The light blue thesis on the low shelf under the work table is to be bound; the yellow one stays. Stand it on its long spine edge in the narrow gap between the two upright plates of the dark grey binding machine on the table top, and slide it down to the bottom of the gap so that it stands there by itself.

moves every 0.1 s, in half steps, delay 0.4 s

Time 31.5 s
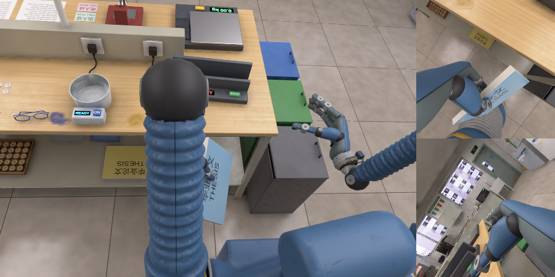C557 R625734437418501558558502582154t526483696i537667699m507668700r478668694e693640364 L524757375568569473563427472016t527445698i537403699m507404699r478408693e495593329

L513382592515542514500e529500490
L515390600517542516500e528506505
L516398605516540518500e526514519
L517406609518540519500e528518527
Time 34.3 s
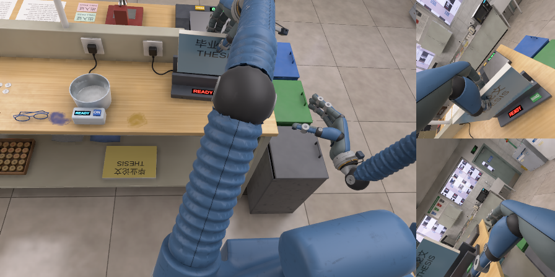C557 R625734437418502558558502581154t526483696i537667699m507668700r478668694e693639363 L532686474467595501497501400015t526444697i537404699m507404699r478407693e525601335

L496508561488504499500t500480494
L495510573488504497500
L494518567490504498500
L496522552494504499500
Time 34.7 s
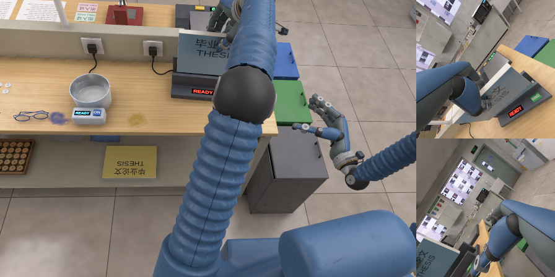C557 R625734437418502558558502581154t526483696i537667699m507668700r478668694e693640363 L532686475467594501497500400015t526444697i537404699m507404699r478407693e525601335

L498528533498504500500
L499538514
L498546501
L497550495502500500500
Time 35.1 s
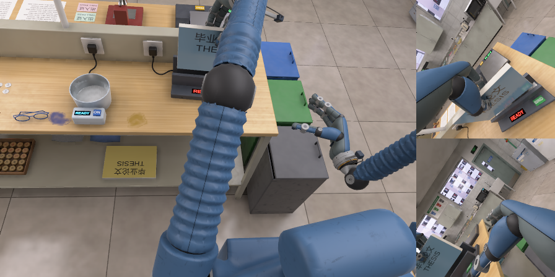C557 R625734437419502558558502581154t526483696i537667699m507668700r478668694e693639363 L531690487468594493495491401015t526444698i537404699m507404699r478407693e521615351

L497550497
L499550498
L499546496
L499538496
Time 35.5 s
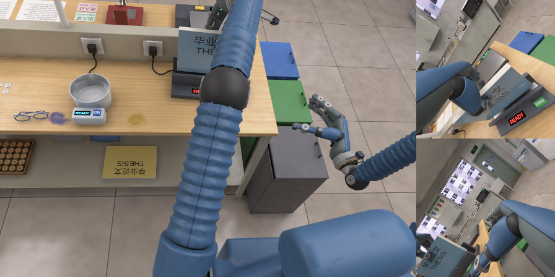C557 R625734437419502558558502581154t526483696i537667699m507668700r478668694e693639363 L531698490468594492494490401015t526444698i537404699m507404699r478407693e521623357

L499528496
L499520496
L499512496
L499504496
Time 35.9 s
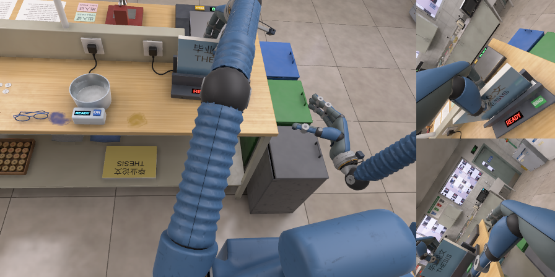C557 R625734437418502558558502581154t526483696i537667699m507668700r478668694e693639363 L531708490468594492494490401015t526444698i537404699m507404699r478407693e522624357

hold
Lt501480494
hold
L499494496500500500500
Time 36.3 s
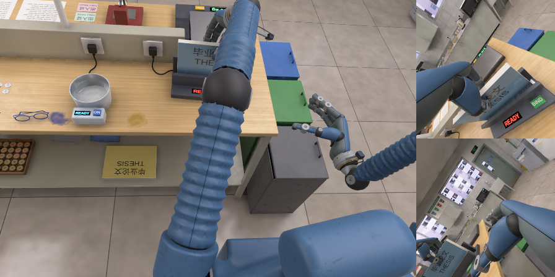C557 R625734437418502558558502582154t526483696i537667699m507668700r478668694e693639363 L531711490468594493494490401015t526444698i537404699m507405699r478407693e522624357

hold
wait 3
L499492496
hold
hold
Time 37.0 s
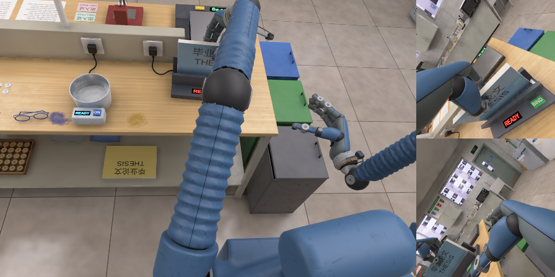C557 R625734437418502558558502582154t526483696i537667699m507668700r478668694e693640363 L531711490468594493494490401015t526445698i537404699m507405699r478407693e522624358

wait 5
L497496495t501485495i500511496m501504498
Lt500495499i500504499m500501500r500501500
Lt500501500i500499500m500499500r500499500
Lt500502500i500498500m500498500r500497500
Lt500503500i500497500m500496500r500496500
Lt500503500i500496500m500495500r500495500
Lt500511500i500491500m500491500r500489500
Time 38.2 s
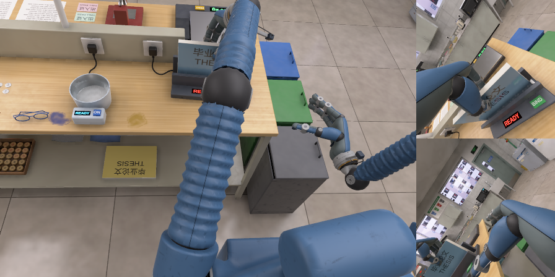C557 R625734437418502558558502581154t526483696i537667699m507668700r478668694e693639363 L531711490468594493494490401015t527445698i537404699m507404699r478407693e522624357

Lt500509500i500493500r500490501
Lt500506500
hold
L499496496r500499500
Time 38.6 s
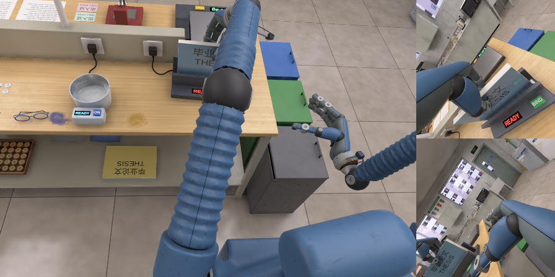C557 R625734437418502558558502582154t526483696i537667699m507668700r478668694e693639363 L531711490468594493494490401023t527449698i537400700m507400700r478403693e522624357

L499480496
L499458498
L497432497
L497414495
L495406488
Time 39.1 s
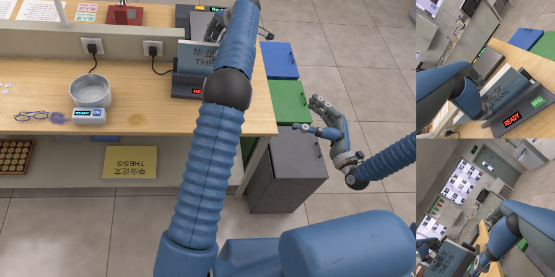C557 R625734437418502558558502582154t526483696i537667699m507668700r478668694e693640363 L531711490468594493494490401039t526457698i537393700m507393699r478393694e522624357

L494404480502500499500
L490422463508500500500
L488442446513500499500
L486460431516500500500
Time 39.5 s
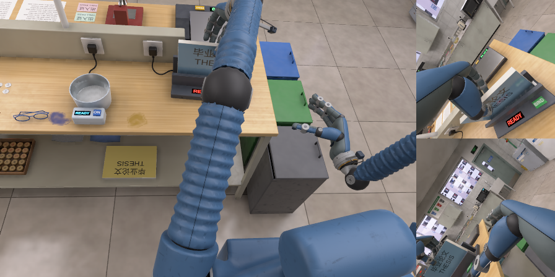C557 R625734437418502558558502582154t526483696i537667699m507668700r478668694e693639363 L531702490468594493494490401039t526458698i537393700m507393699r478392694e522623357

L484470420519500498500
L482474411519500498500
L479478405519500498500
L478478402519498498500
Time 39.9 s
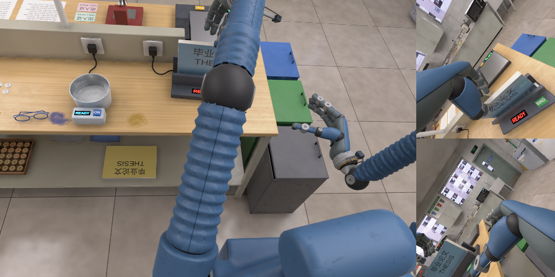C557 R625734437418502558558502582154t526483696i537667699m507668700r478668694e693640363 L530689486468595497494494400039t526458698i537393700m507393699r478392694e521613349

L481480409516498500500
L483484424512498501500
L490490448506498499500
L494496474
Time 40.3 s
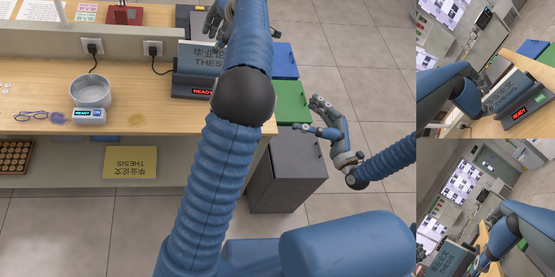C557 R625734437418501558558502582154t526483696i537667699m507668700r478668694e693640363 L528684473469594509493508401039t526458698i537393700m507393699r478392694e524596328

hold
hold
hold
hold
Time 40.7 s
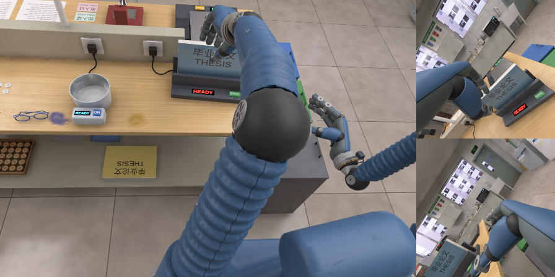C557 R625734437418501558558502582154t526483696i537667699m507668700r478668694e693640364 L525681459469593520493519402039t526458698i537393700m507393699r478392694e532588310

L499494496
hold
L497494495
hold
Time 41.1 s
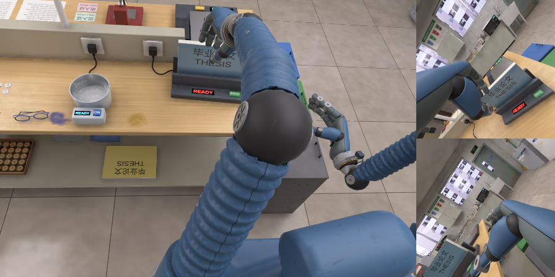C557 R625734437418502558558502582154t526483696i537667699m507668700r478668694e693640364 L525682459469593519494518402039t526458698i537393700m507393699r478392694e531587310

L497496495
hold
hold
hold
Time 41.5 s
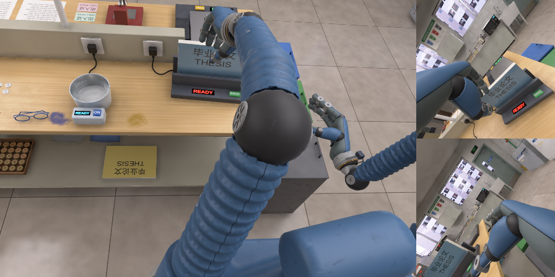C557 R625734437418502558558502581154t526483696i537667699m507668700r478668694e693640364 L525682458469593518494518402039t526458698i537393700m507393699r478392694e531587310

hold
hold
hold
hold
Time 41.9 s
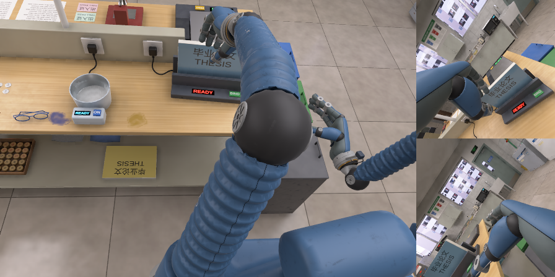C557 R625734437418502558558502581154t526483696i537667699m507668700r478668694e693640364 L525681458469593518494518402039t526458698i537393700m507393699r478392694e531587310

hold
hold
hold
hold
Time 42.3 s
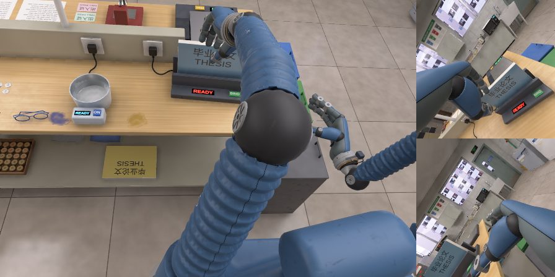C557 R625734437418502558558502581154t526483696i537667699m507668700r478668694e693640364 L525681458469593518494518402039t526458698i537393700m507393699r478392694e531587310

done
